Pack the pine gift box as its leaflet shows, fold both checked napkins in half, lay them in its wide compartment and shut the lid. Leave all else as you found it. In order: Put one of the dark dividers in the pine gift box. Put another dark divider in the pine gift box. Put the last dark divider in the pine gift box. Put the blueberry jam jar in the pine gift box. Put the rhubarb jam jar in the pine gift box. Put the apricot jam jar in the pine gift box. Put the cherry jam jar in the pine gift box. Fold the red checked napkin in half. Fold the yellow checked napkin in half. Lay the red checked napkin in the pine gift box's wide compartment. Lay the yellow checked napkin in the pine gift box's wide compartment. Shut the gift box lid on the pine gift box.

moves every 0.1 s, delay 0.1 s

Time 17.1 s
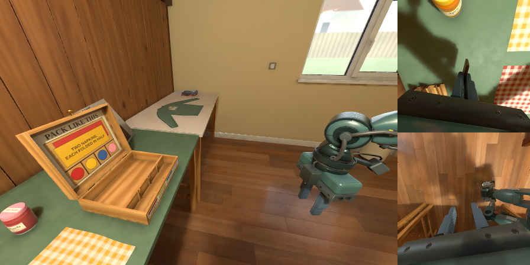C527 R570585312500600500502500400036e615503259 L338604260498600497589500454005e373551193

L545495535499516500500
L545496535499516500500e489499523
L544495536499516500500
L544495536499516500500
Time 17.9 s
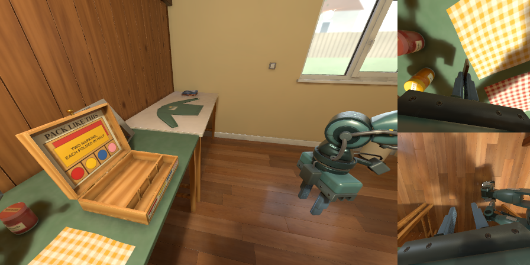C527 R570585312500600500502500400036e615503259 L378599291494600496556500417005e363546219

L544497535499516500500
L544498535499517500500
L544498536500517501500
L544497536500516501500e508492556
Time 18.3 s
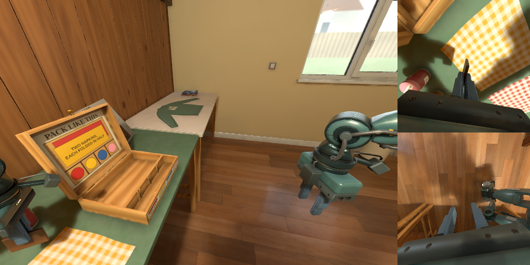C527 R570585312500600500502500400036e616503259 L397598305492600497535500406005e363544242

L544497536500515501500e512490555
L544497536500515501500
L544497536500515501500
L544496536500515501500
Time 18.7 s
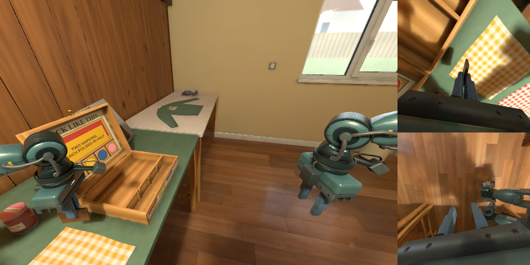C527 R570585312500600500502500400036e615503259 L416597320489599498514499401005e370541265

L544496536501514500500
L544497536501514500500
L544499536501514501500
L543502535500513501500e538496540
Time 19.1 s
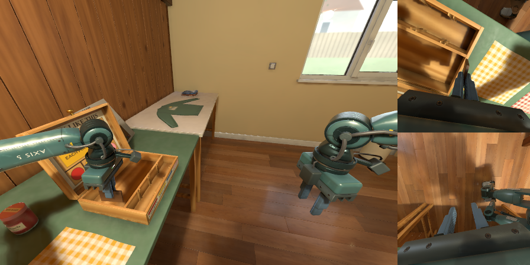C527 R570585312500600500502500400036e615503259 L435596334488599500493500400005e384540285

L541506533500512501500e539496535
L532510527501510501500e532501526
L523512519501507500500
L512508510501504500500
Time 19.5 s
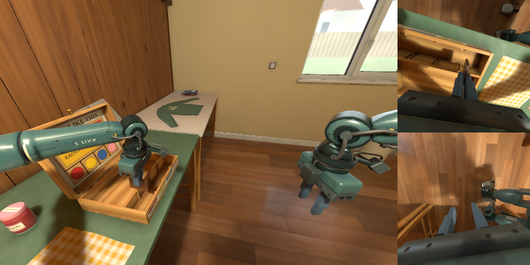C527 R570585312500600500502500400036e615503259 L449599345487599502479499402005e397539296

hold
hold
hold
hold
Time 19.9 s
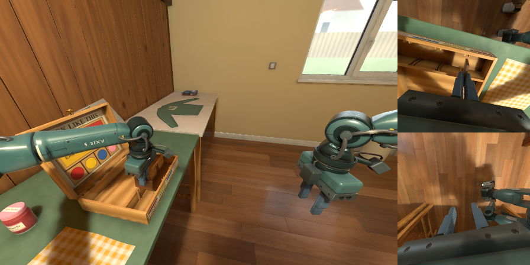C527 R570585312500600500502500400036e615503259 L450600346487599503478500403005e398540297

L500501500
L501502500500500499500
L502504500
L503505499
L502506499501500500500
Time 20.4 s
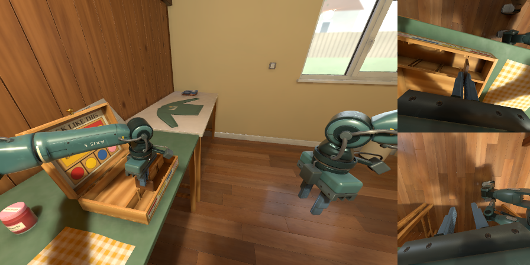C527 R570585312500600500502500400036e616503259 L451601346488599503478500402005e399541297

L501506500
L499506500
L500505500
L502503500
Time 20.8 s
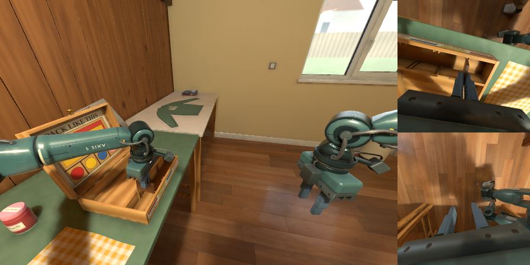C527 R570585312500600500502500400036e616503259 L451604346488599504478501403005e398542297

L503502500500500499500
L501502500499500497500
L500503500499500495500
L500505500499500495500
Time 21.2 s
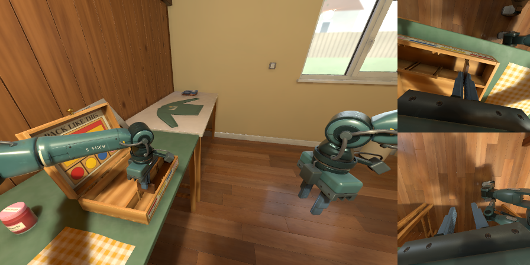C527 R570585312500600500502500400036e616503259 L451605346491600503478501402005e398543297

L500506500499500495500
L499506500499500495500
L499506500499500495500
L499505500499500496500
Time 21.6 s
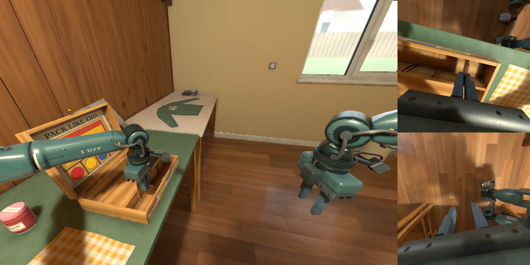C527 R570585312500600500502500400036e616503259 L451607346498600502478501402005e395545295

L500504500499500497500
hold
L500500500
hold
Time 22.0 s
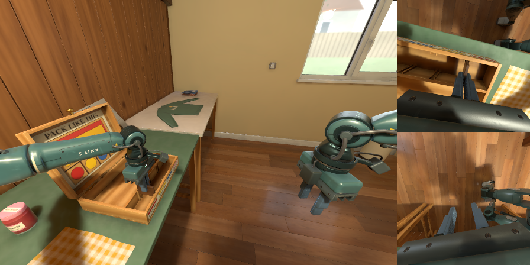C527 R570585312500600500502500400036e615503259 L451608346501600501478501402005e395546295

L500501500
L500509500
L500519500
L500521500
L500518500500500500519
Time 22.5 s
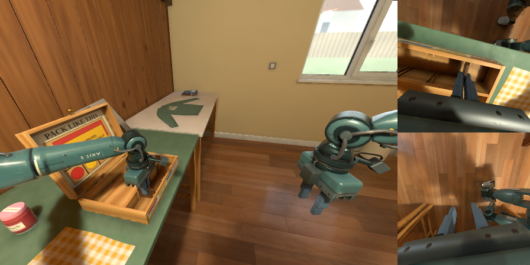C527 R570585312500600500502500400036e616503259 L451614346501600501478501402005e395548295

L500510500
hold
hold
L500500500
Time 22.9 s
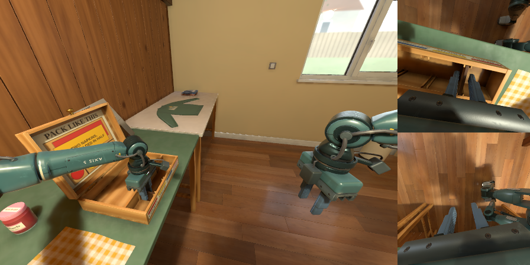C527 R570585312500600500502500400036e615503259 L451617346501600501478501402024e395550295

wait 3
L500488500
L498475498500500500507
L485470490500496500500
L471474479500491500500
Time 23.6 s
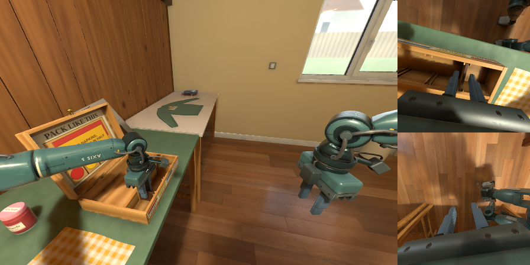C527 R570585312500600500502500400036e615503259 L450610345501600501478501402030e392546293

L460482471500487500500
L456489468500486500500
L455495467499485500500
L454498466499485500500e470496456
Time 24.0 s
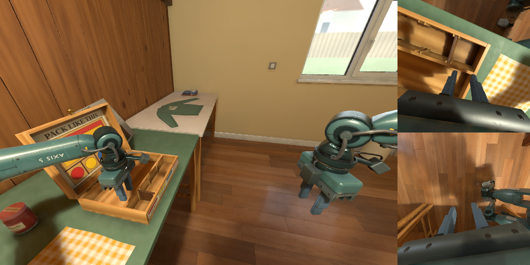C527 R570585312500600500502500400036e616503259 L436604336501600501494501400031e381544282

L454499466499485500500
L454499466500485500500
L454500466499485501500
L454500466499486501500
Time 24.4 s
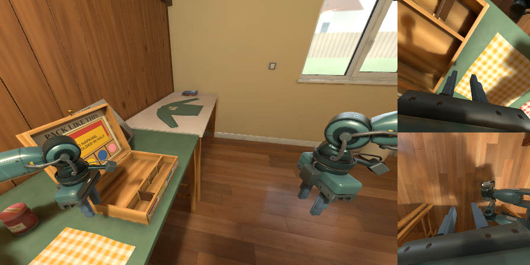C527 R570586312500600500502500400036e616504259 L416603322501600501516501401031e369544262

L454500466499486500500
L454500466500485500500
L454499467500485500500
L455499467499485500500
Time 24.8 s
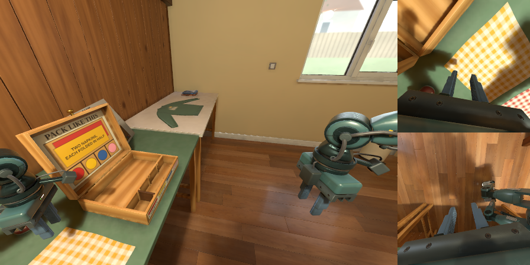C527 R570585312500600500502500400036e616504259 L394603306500600501539501408031e362545234

L455500467499485500500
L454500467500485501500e506504456
L453500466500486501500e508505458
L454500466499486500500e509505463
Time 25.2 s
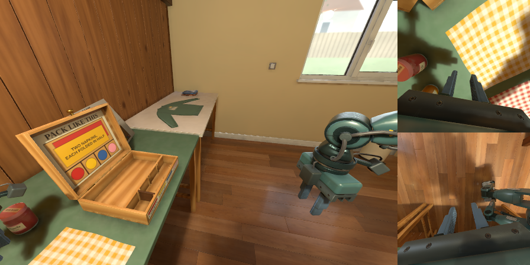C527 R570585312500600500502500400036e616504259 L375603293500600501557501418031e364546215

L454500467499485500500e509502468
L454501467500485500500e510503471
L454500467500485501500
L454500467500485501500
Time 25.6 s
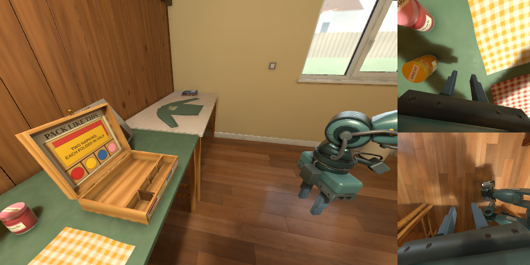C527 R570585312500600500502500400036e616503259 L355603279500600501573500432031e368547203

L454500466499485500500
L454500466500486500500e506500487
L454500467500486500500e504502492
L454500467500485501500e502502496
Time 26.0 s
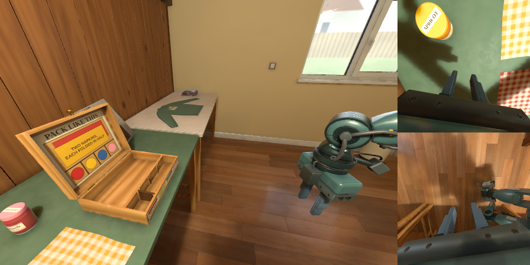C527 R570585312500600500502500400036e616504259 L336603265500600500586500449031e370547197

L454500467499485501500e501501499
L454500466499485501500e497500505
L454500467500486500500e496499508
L455500468500486500500e494498513
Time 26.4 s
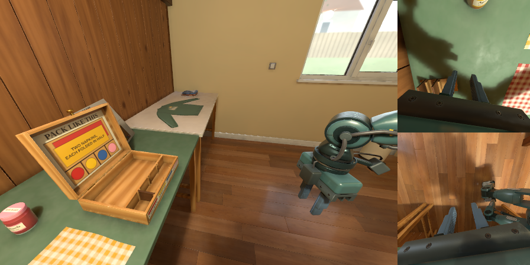C527 R570585312500600500502500400036e616504259 L316603252500600500595500469031e370547199

L458500470500486501500e493500516
L461500473499488501500
L466500477499490501500
L474500482499492501500
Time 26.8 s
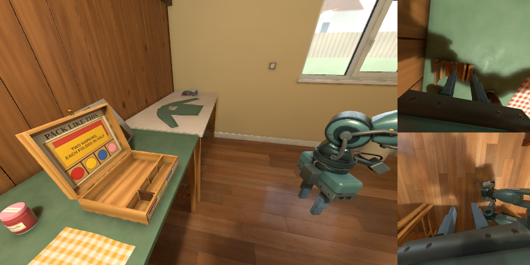C527 R570585313500600500502500400036e616503259 L301603241501600500599499485031e367547205

L485500490500495501500
hold
hold
hold
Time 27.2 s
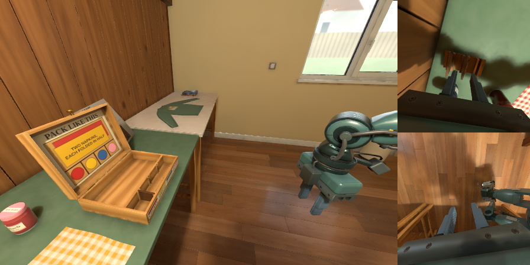C527 R570585312500600500502500400036e616503259 L294603236500600500600500493031e365547211

L501509501
L502518501500501500500
L502524501
L501525501500501500500
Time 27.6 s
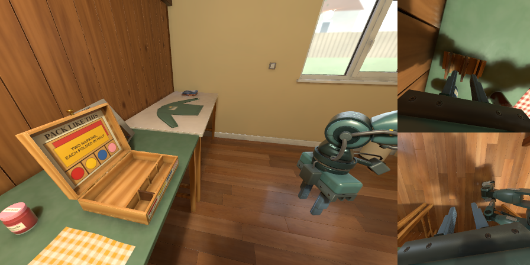C527 R570585312500600500502500400036e615503259 L294608236500600500600500493031e365548211

L500523501
L500518501
L500510500
hold
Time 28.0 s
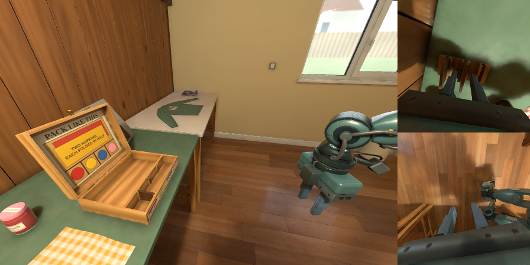C527 R570585312500600500502500400036e616503259 L295617236500600500600500492031e365549212

hold
L500499500500500500469
hold
L500500500
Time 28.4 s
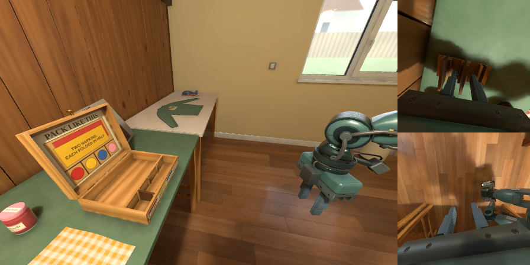C527 R570585312500600500502500400036e615503259 L295617236500600500600500492021e365549212

hold
hold
hold
hold
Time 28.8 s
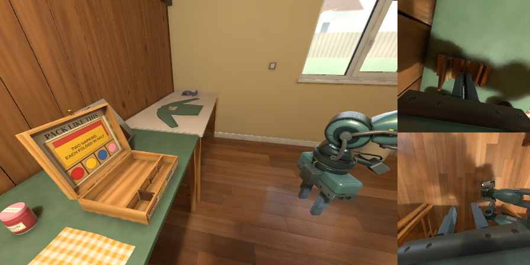C527 R570585312500600500502500400036e615503259 L295617236500600500600500492005e365549212

hold
L502488501500501500500
L506477505500502500500e504497488
L519474515499505500500e507496479
L532478526499510500500e509497475
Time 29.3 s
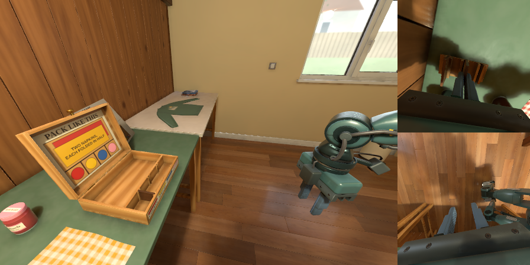C527 R570585312500600500502500400036e615503259 L298610239500600500599500488005e366548207

L541485532499513500500
L544491535499513499500
L545495536499513499500
L545497537499514499500e502500496
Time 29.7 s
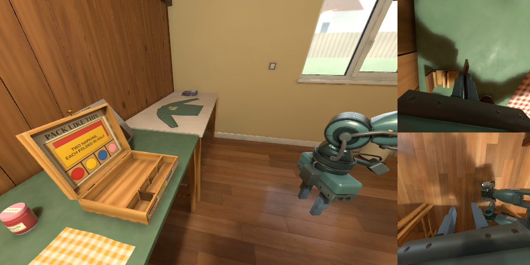C527 R570586312500600500502500400036e615504259 L315605253499600498595501470005e369547200

L545497536500514499500e501502498
L545497536500514499500e498501504
L545496536499514500500e496500509
L544496536499514500500
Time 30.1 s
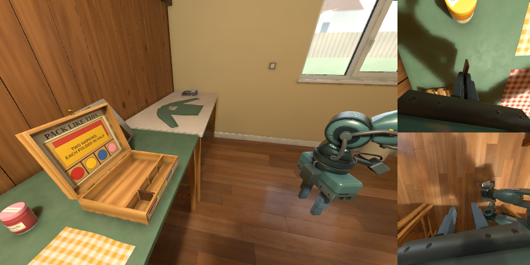C527 R570585312500600500502500400036e615503259 L334603267498600497588501452005e369547201

L544496536499514500500
L544495536499514499500
L544494536499514500500
L544494536499513500500
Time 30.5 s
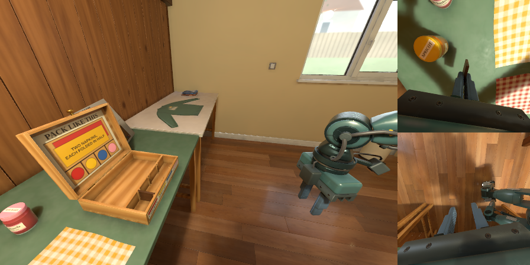C527 R570585312500600500502500400036e615503259 L351601280497600496578500437005e367546206

L544494536500513500500
L544494536500514500500
L543494535499514501500
L543495535499514501500
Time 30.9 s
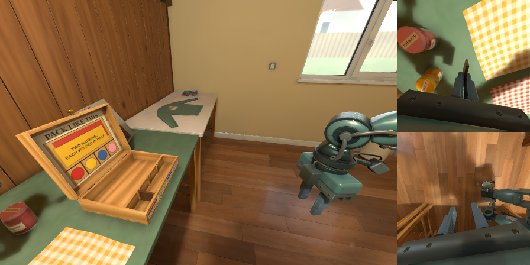C527 R570585312500600500502500400036e615503259 L369599295495600496564500423005e363545220

L544496536500514500500
L544497536500514500500
L544497536500514501500
Re500500500 L543497536500514501500e508496551
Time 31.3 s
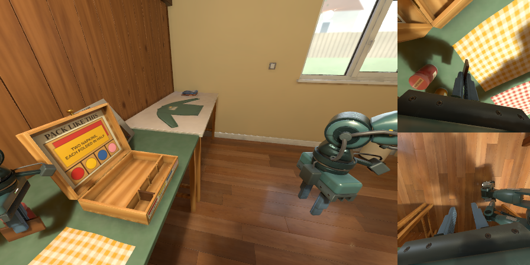C527 R570585312500600500502500400036e615503259 L390597311493600496545500411005e363545244

L543498536500514501500e512494551
L543498537500513501500
L544499536499513501500
L544498537500514501500
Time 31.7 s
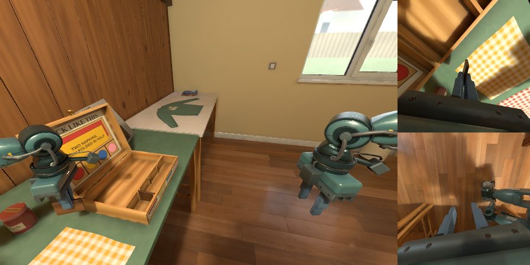C527 R570585312500600500502500400036e615503259 L409596326491600497527500404005e370543266

L543498537500514500500
L543498537501513500500
L543498537501513501500
L543498537501513501500e538495541
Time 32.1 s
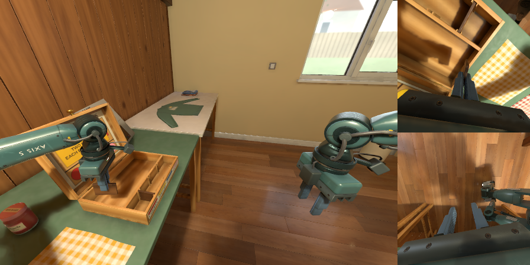C527 R570585312500600500502500400036e615503259 L427596341489599499507500400005e383543284

Re500501500 L543499537500514501500
L543501537500513501500
L542505536501513501500
L539506535501512500500
